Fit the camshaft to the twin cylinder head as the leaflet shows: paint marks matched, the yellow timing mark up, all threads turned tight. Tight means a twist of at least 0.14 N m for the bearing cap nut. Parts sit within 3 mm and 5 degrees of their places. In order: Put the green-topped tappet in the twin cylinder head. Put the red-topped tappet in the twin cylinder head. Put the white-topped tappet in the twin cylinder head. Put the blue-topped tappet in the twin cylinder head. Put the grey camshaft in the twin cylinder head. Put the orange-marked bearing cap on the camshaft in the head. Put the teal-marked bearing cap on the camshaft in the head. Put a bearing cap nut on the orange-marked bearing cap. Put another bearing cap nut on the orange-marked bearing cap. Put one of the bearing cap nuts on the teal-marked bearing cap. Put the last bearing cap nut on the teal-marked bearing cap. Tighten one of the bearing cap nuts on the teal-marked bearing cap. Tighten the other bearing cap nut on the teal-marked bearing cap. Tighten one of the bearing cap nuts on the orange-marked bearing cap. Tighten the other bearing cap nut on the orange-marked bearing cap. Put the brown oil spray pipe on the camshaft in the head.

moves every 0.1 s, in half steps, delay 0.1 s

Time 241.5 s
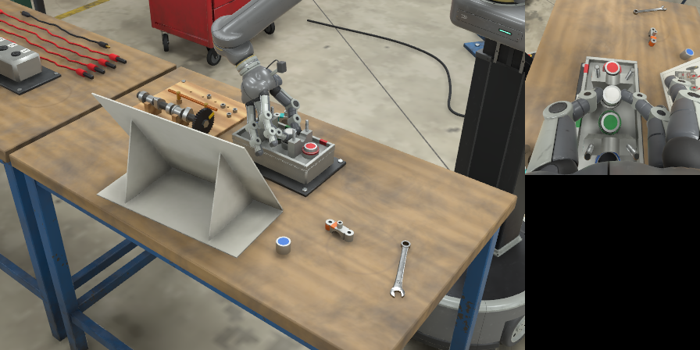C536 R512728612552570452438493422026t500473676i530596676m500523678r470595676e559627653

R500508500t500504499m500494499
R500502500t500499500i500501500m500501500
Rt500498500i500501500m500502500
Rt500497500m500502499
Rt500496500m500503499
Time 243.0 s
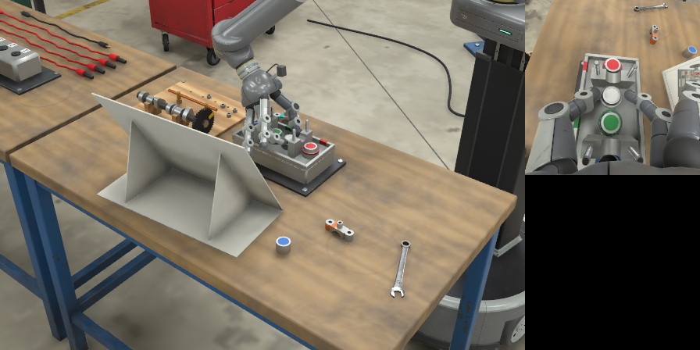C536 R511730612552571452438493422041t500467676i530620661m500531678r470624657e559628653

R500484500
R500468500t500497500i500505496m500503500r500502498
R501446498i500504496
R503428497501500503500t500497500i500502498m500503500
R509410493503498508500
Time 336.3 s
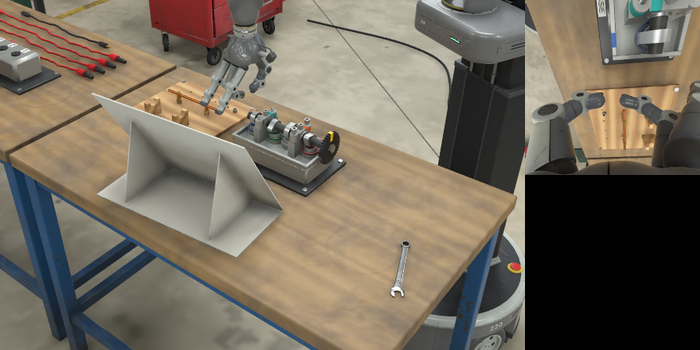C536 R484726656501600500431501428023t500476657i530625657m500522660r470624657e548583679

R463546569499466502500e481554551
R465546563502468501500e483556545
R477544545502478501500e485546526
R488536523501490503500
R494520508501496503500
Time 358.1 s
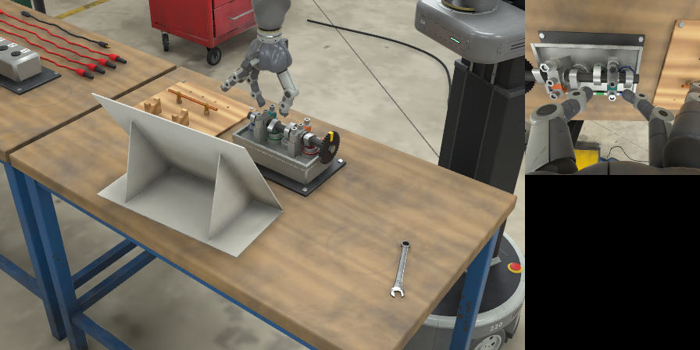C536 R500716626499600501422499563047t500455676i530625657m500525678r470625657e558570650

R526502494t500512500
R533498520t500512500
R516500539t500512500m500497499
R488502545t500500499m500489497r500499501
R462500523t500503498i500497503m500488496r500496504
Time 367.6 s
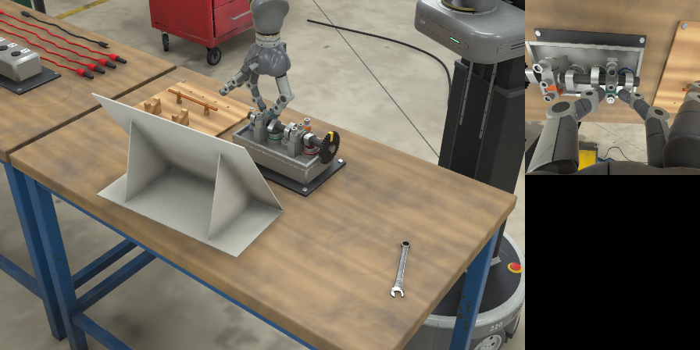C536 R501718625500600501422500562020t500477676i530625657m500519678r470625657e557571650

R520502534
R486504544m500492498
R462500523
R462500488m500498500
R480500464
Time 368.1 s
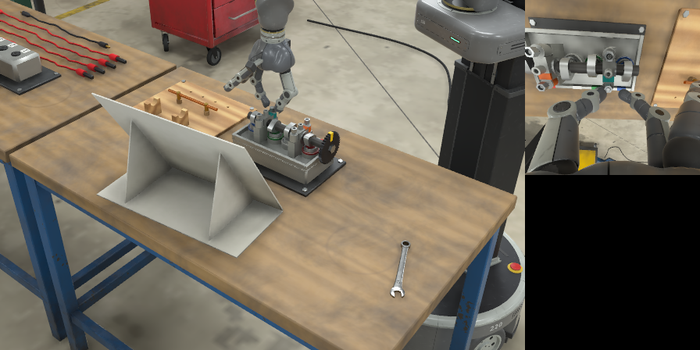C536 R501718631500600500422500562020t500476677i530625657m500520678r470625657e558570653

R509500456t500505498m500501500
R537500479e516488494
R542498513e516482513
R520502536m500498500e507490520
R486504544m500492498
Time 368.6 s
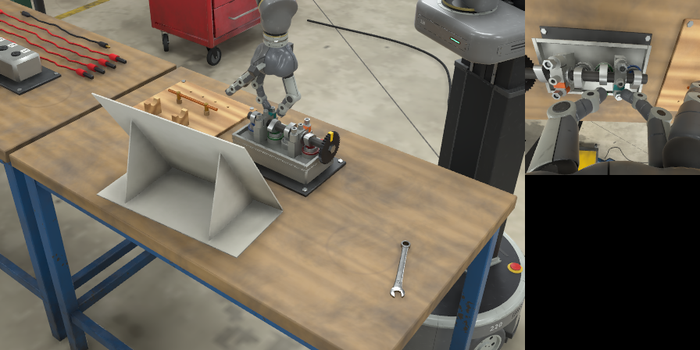C536 R504717626498600501422498562025t500478675i530625657m500527680r470625657e559569650

R463500521
R462500487m500498500
R472500469t500502500
R492500473
R510500487t500505499
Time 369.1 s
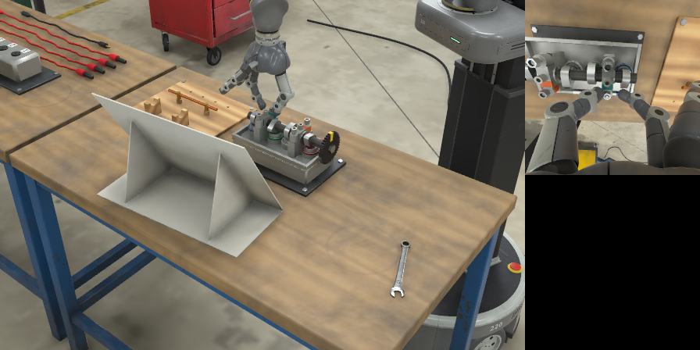C536 R498718628500600500422500562022t500474677i530625657m500520678r470625657e556572652

R511498494t500504499
Rt500501500m500501500
R502500496
Rt500499500
hold
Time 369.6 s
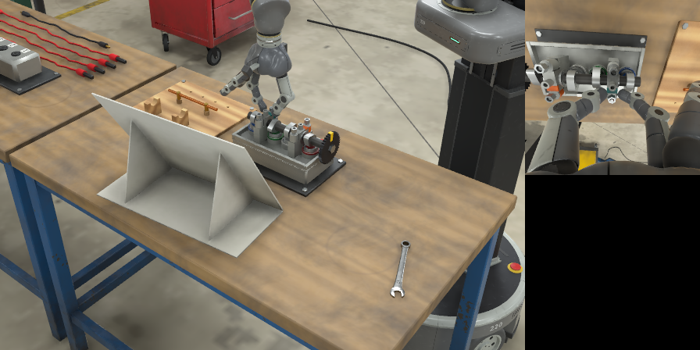C536 R500718626500600501422499562018t500478676i530625657m500520678r470625657e557571650

hold
hold
R503502503502490505500t500498500m500501500
R508502508507480509500
R511500511508476512500
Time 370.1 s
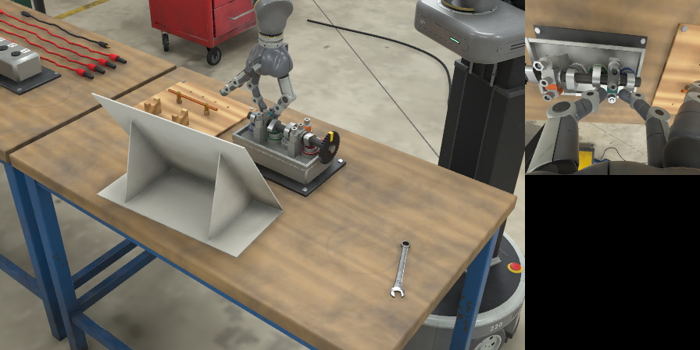C536 R500718626497600502419496558020t500477676i530625657m500521678r470625657e558571650

R509500510506478511500
R507500505504488506500
R501500503
R500500500
Rt500504500m500495500
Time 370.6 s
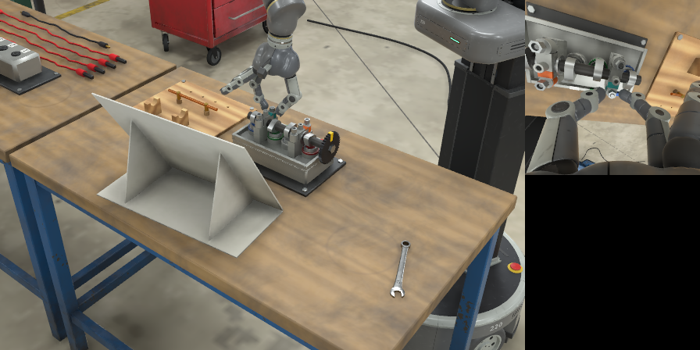C536 R502718628490599505412489547022t500476676i530625657m500521678r470625657e561568647

Rt500505500m500494500
Rt500505500m500494500
Rt500505500m500494500
Rt500501500m500494500
Rt500504499m500493497r500499501
Rt500511495i500496503m500482491r500496503
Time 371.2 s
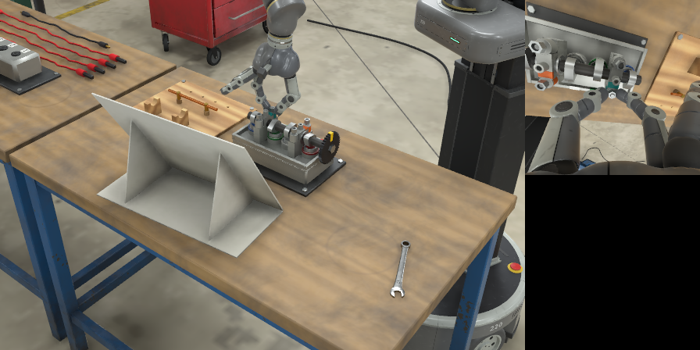C536 R502718628490599505412489547011t500481676i530625657m500515679r470625657e561568647

Rt500519491i500493506m500472484r500493506
Rt500520491i500492506m500470484r500493506
Ri500492506m500469484r500492506
Ri500492506r500492506
Ri500492505r500492506
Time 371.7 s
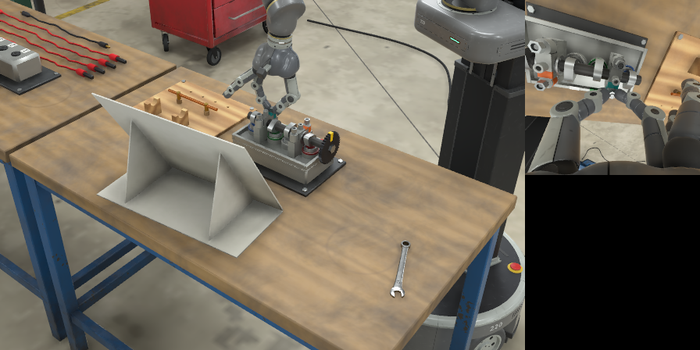C536 R502718628490599505413489547007t500483675i530615665m500513678r470615665e561569647

Ri500492505r500492505
Ri500492505r500492505
R500500500500504500500i500492505
R500500500500512500500i500492505r500494503
R500500500500520500500i500493504
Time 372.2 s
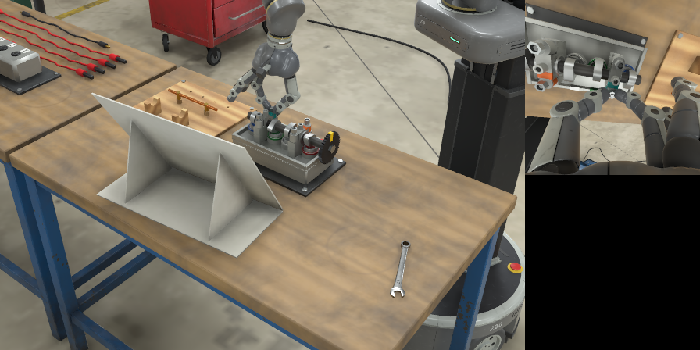C536 R502718628491599505414489550007t500483675i530603673m500513678r470605672e561569647

R500500500500524500500r500495502
R500500500500528500500i500498501r500495502
R500500500500530500500
R500500500502530501500i500499500r500496502
R500500500502530501500
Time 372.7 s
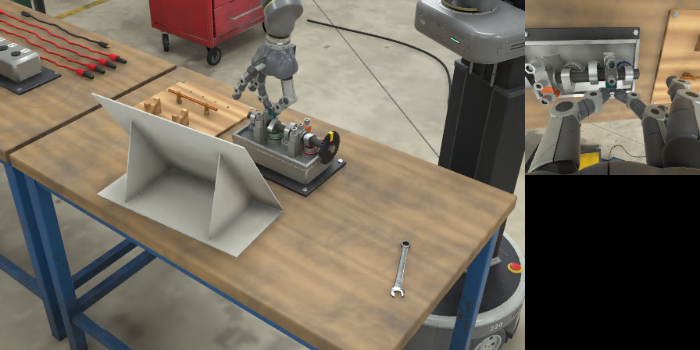C536 R502718628492599507429489570007t500483675i530598676m500513678r470597675e561569643

R500500500500532500500
R500500500500530500500i500498501m500469483
R500500500500528500500
R500500500500524500500
R502500501500518500500
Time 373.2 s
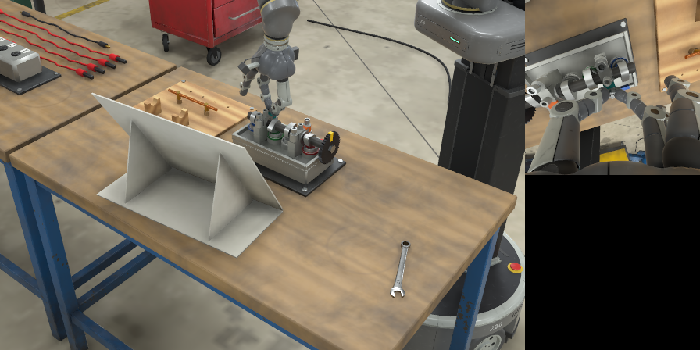C536 R502718628495599509451489586007t500483675i530595676m500513678r470595676e562570639

R502500501500512500500
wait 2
Rt500509497m500483493
Rt500499500m500499500
Rt500498500m500501500
Rt500497500m500502500
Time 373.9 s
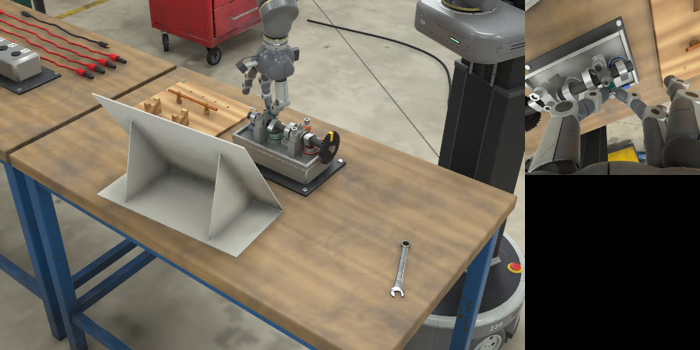C536 R502718628495599509457489590010t500482675i530595677m500515679r470595676e562570638

Rt500497500m500502499
Rm500502499
Rt500498500
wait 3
R492480492498492499500e505490515
R485460483496482498500e510484524
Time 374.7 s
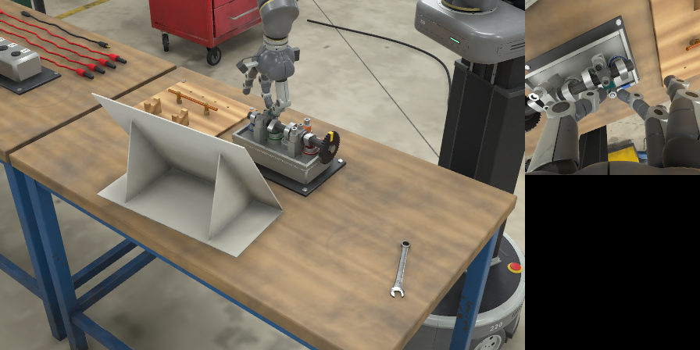C536 R502718628496599510456490589017t500478675i530595677m500518678r470595676e562570638

R479454476494476498500t500501500i500514493m500502500r500514493e507484525
R477458471495472496500i500520488r500519489e502492522
R475474470495470496500t500500501i500520487r500522486
R475494470493470495500i500516488r500515489
R477516473493470495500i500511491r500512491
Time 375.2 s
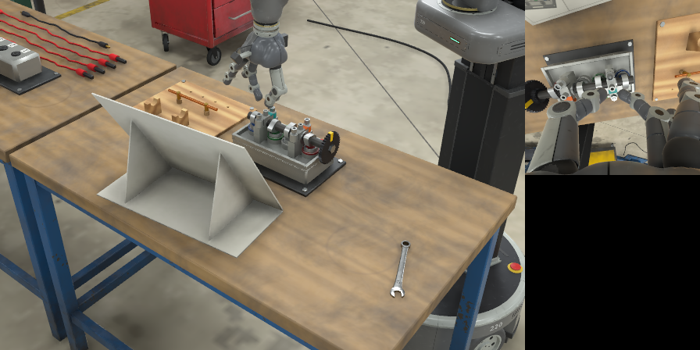C536 R496708620496600504435495575018t500478675i530614665m500520678r470615665e563568644

R478534476495474496500i500508494r500507494
R484540482497482497500
R495538487498490499500r500501499
R510522487r500505496
R521504487r500505496
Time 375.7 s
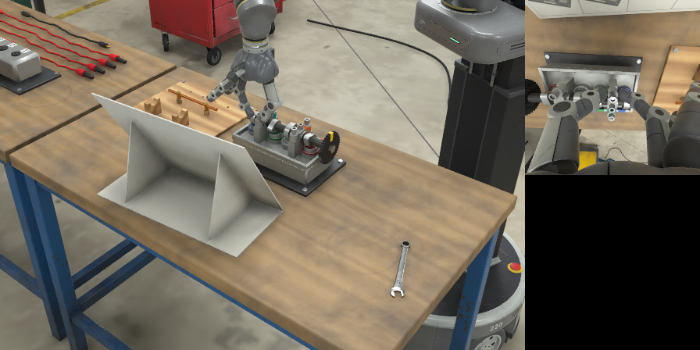C536 R492717615500600501422499562019t500478676i530625657m500520678r470621660e554576644

R527498507
R528500531
R504502543499500497500m500494499
R472500536m500491498
R456500506m500496499
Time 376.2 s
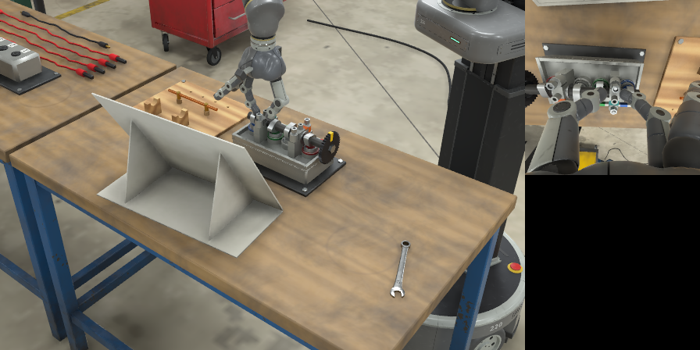C536 R495717620499600500422499562020t500478676i530624658m500521679r470624658e556574646

R467502475m500499500
R495498459m500501500
R529500467t500505498
R543500496
R532498526t500501500
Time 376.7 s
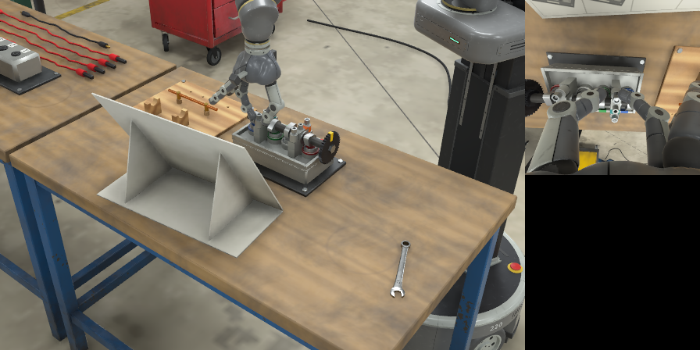C536 R494717614499600500422500562022t500478676i530624658m500522679r470623658e555576643

R504502543
R472500536m500492498e485510526
R459500505m500497499e480520511
R468502474m500499500e483520489
R493500458e499506476
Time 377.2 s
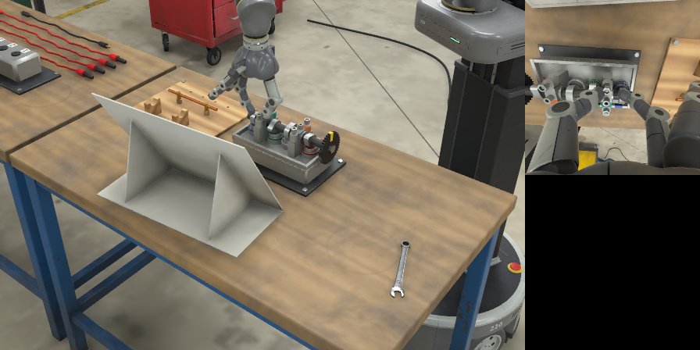C536 R492717619500600500422500562023t500473677i530624658m500519678r470623658e554576647

R528502464t500506498e514490478
R543500496t500502499e519480495
R532496526e516480513
R504500543e502494522
R471500538m500492497e486510522
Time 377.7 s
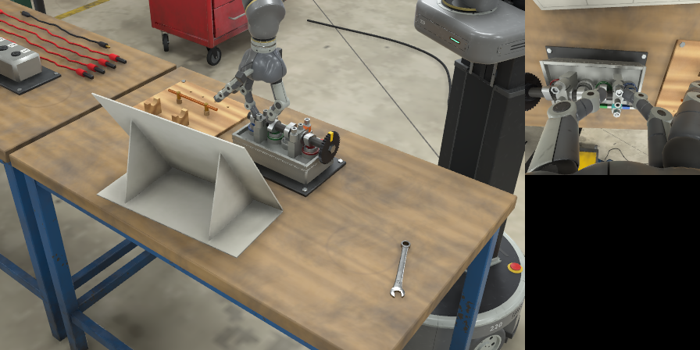C536 R497717618499600500422499562023t500478676i530624658m500524679r470623658e556574645

R458500507m500497499e481520505
R468502474e484520487
R494500456m500500501
R528502464t500506498
R543500496t500503499
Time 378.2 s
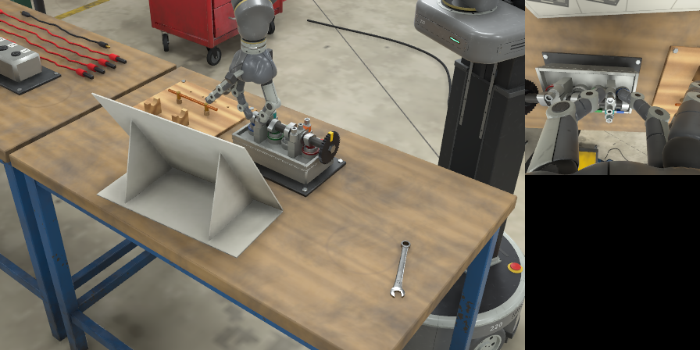C536 R491717616500600500422500562021t500476676i530624658m500520678r470623658e553577645

R532498526t500501500
R504500543m500494498
R471500538m500492497
R459500505
R468502474m500499500
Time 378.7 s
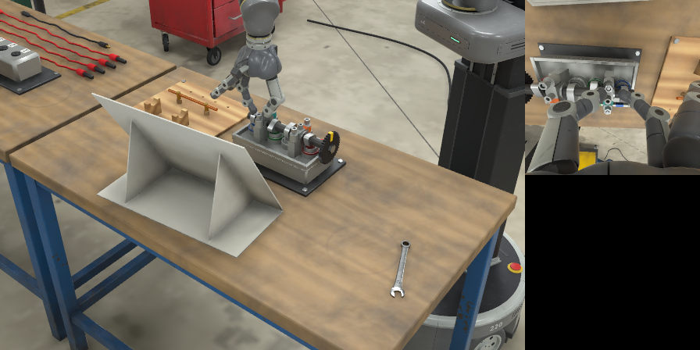C536 R493717621500600500422500562020t500476676i530624658m500520678r470623658e555574647

R493498458m500501500
R529500467t500505498
R544500494t500502499
R532498526
R504502543m500494499
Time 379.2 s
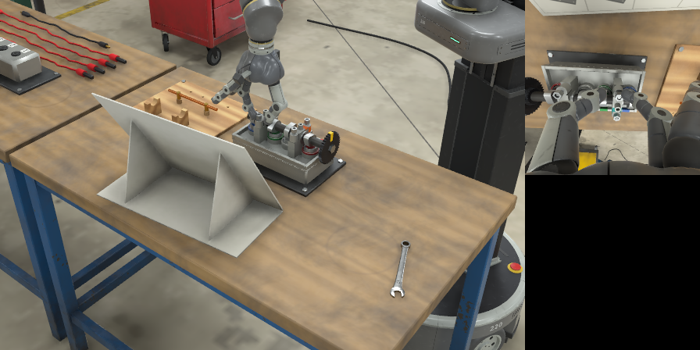C536 R496717615499600500422499562026t500478676i530624658m500527680r470623658e555575643

R470500535m500491498
R457500504m500497499
R468502474m500499500e484522491
R493500458m500501500e498506484
R529500467t500505499e512490481
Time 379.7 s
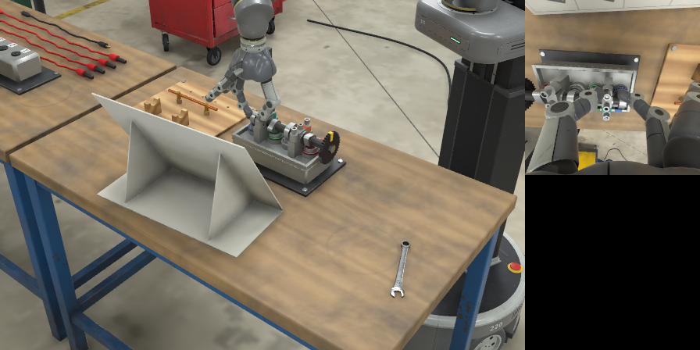C536 R491717618500600500422500562022t500473677i530624658m500519678r470623658e553577646

R544498494e519480495
R532498526t500501500
R504502543m500494499
R471502538m500491498
R459500505m500497499
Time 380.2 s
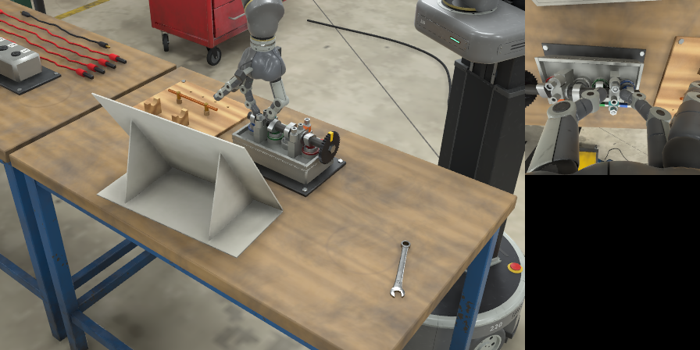C536 R495717620499600500422499562020t500478676i530624658m500521678r470623658e556574646

R468500474
R493498458m500501500
R527502466t500505498
R544500494t500502499
R532498526t500501500
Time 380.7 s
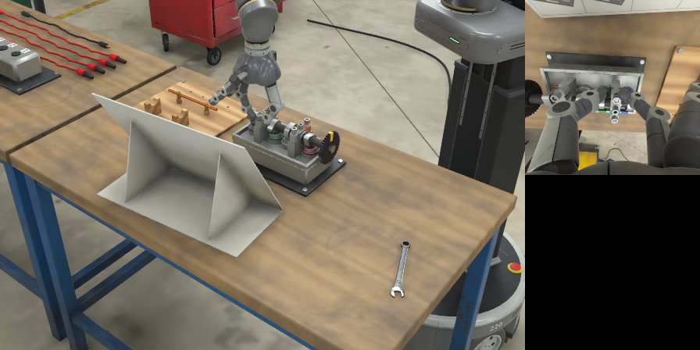C536 R494717614499600500422500562022t500477676i530624658m500522678r470623658e554576644

R504502543m500494499
R471500538m500491498
R459500505m500497499
R468500472m500499500
R493498458m500501500
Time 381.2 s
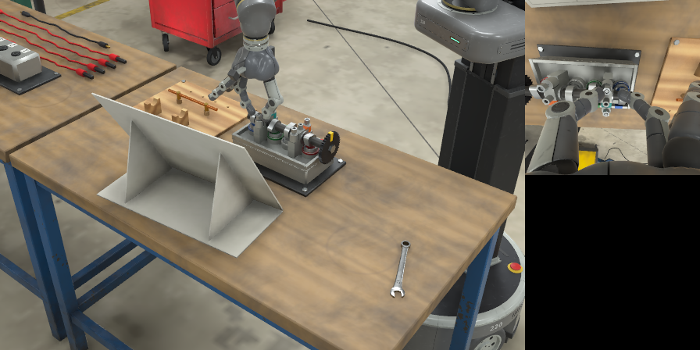C536 R492717619500600500422501562023t500473677i530624658m500519678r470623658e554576647

R527502466t500505498
R544500494t500502499
R532498526e514480519
R504502543m500494499e497494529
R469500537m500491498e486510524
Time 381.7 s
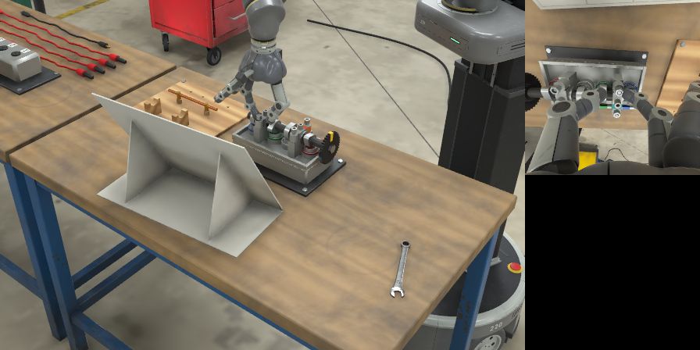C536 R497717618499600500422499562023t500478676i530624658m500525679r470623658e556574645

R457500504m500496499e482520506
R468502472m500499500
R494498456m500501500
R530500465t500506499
R543498496t500502500
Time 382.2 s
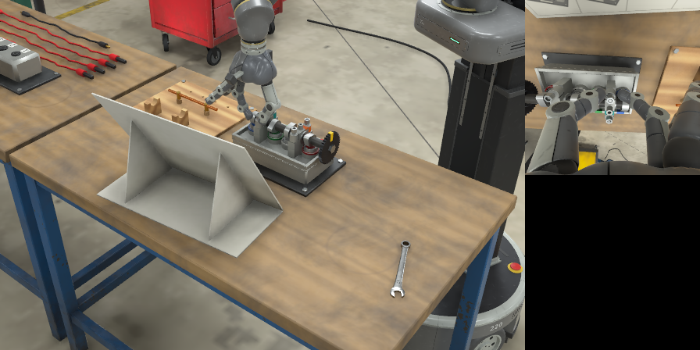C536 R492718615500600500422500562020t500477676i530624658m500519678r470623658e553577645

R532498526
R504502543m500494499
R474502541m500491498
R473500523m500496499
R488500508m500499500
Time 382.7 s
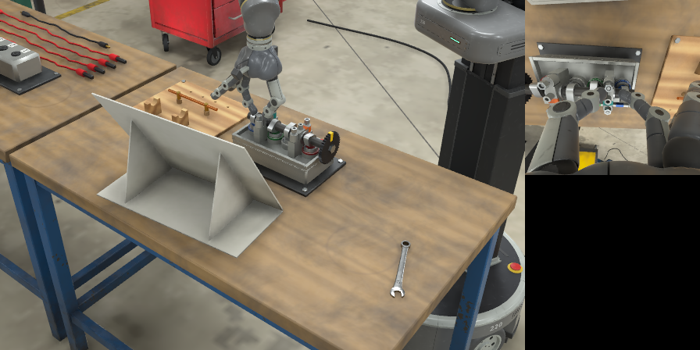C536 R493718622500600500422500562020t500477676i530624658m500520678r470623658e555575647

Rm500501500
Rt500503499
R494502498
R484500482t500504499
R475500466
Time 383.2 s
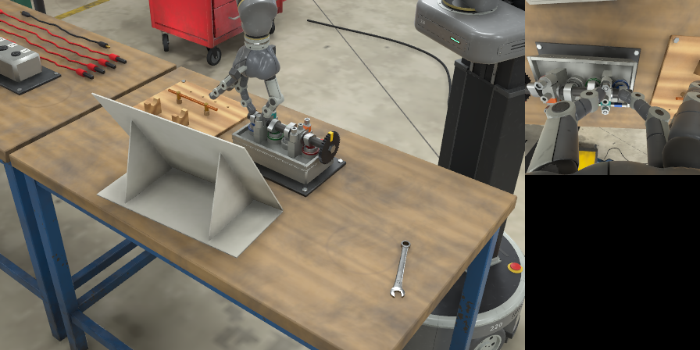C536 R493717622500600500422500562021t500475677i530624658m500520678r470623658e554575648

R492500456t500506498
R525502465
R544500494t500502499
R532498526t500499500
R504502543m500494499
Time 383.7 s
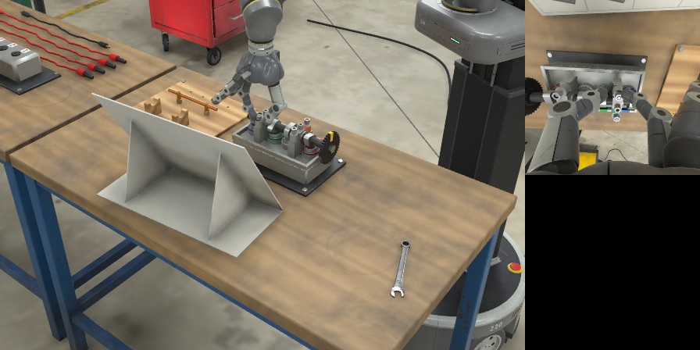C536 R496717615499600500422499562024t500479675i530624658m500527680r470623658e555575643

R472500536m500492498
R459500505m500497499e478520511
R468500472e483520493
R493500458m500501500
R528502464t500506499
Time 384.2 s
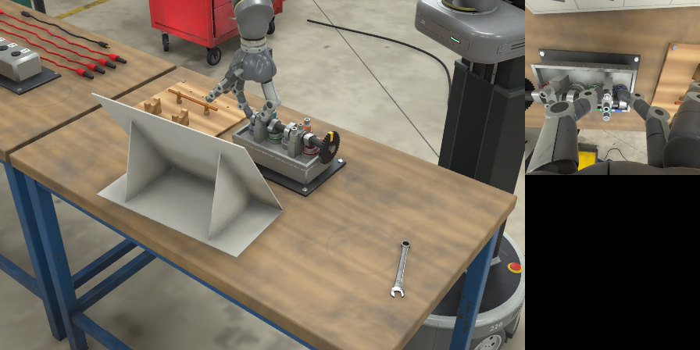C536 R490718617500600500422500562021t500475676i530624658m500519678r470623658e553577646

R541498495t500502500
R532498526
R503502545m500494499
R471500538m500491498
R459502505m500496499
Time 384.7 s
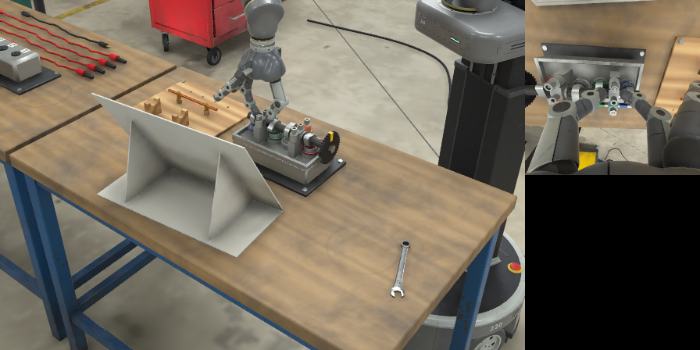C536 R495717620499600500422499562020t500478676i530624658m500521678r470623658e555574646

R468502474m500499500
R493500458m500501500
R527502466t500506498
R544498494t500503499
R532496526t500501500
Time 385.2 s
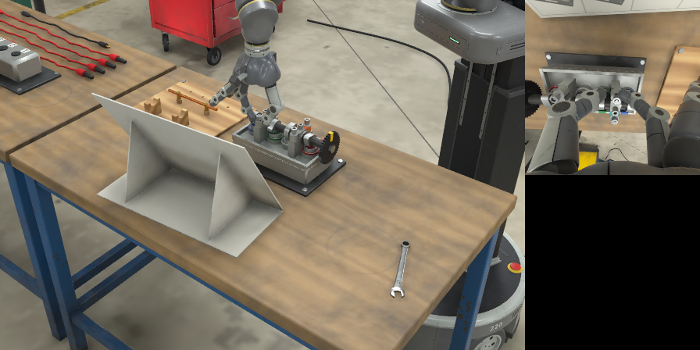C536 R494718614499600500422500562021t500478676i530624658m500522678r470623658e554576643

R504502543m500495499
R471502538m500492498
R459502505
R468500472m500499500
R493500458e499506482
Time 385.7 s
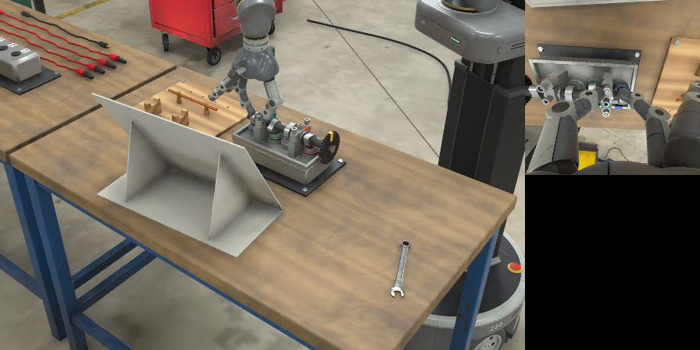C536 R492718619500600500422501562023t500473677i530624658m500519678r470623658e553576647

R527502466t500505498e511490485
R544498494t500502499e519480497
R532498526
R504504543
R471500538m500491497
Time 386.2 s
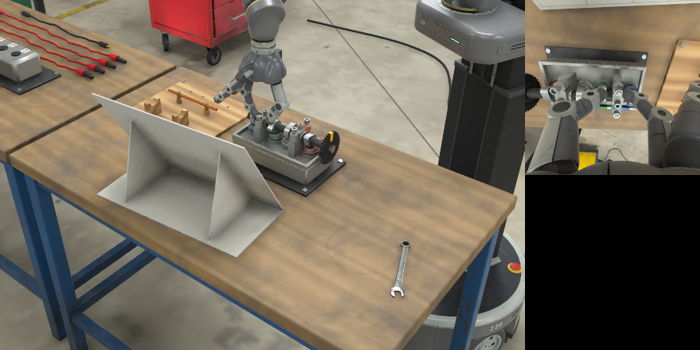C536 R496718618499600500422499562024t500478676i530624658m500525679r470623658e556574645

R459500505m500496499
R467500475m500499500
R482500471
R501500481t500506498m500501500
R513500490t500503499
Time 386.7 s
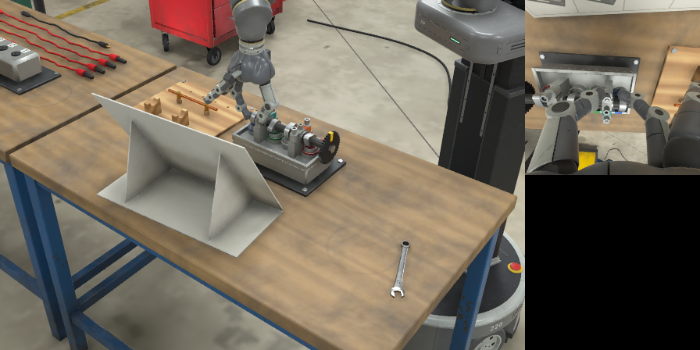C536 R490718616500600500422500562020t500476676i530624658m500519678r470623658e552578645

R509498493t500501500
hold
hold
hold
hold
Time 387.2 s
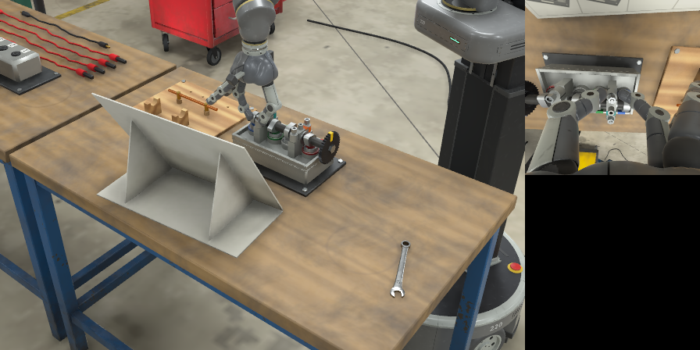C536 R491718615500600500422500562019t500478676i530624658m500520678r470623658e553577644

hold
R504500502503486503500t500498500m500502500
R507500505503474508500
R508500508505470509500
R508502508505470509500
R506502507503472508500
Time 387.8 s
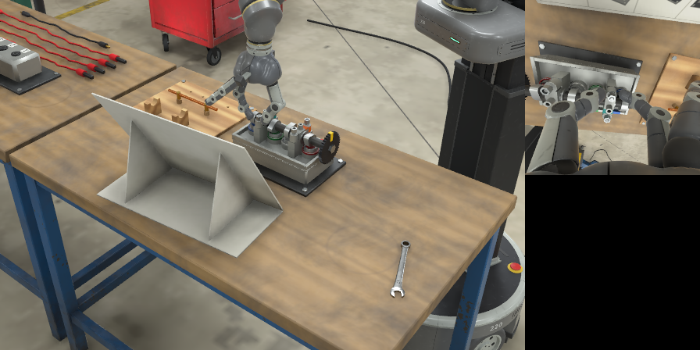C536 R492718616495600502413495549022t500476676i530624658m500522678r470623658e555575644

R506500507504474506500
R505500504503484503500
R502500501
hold
Rt500504500m500496500
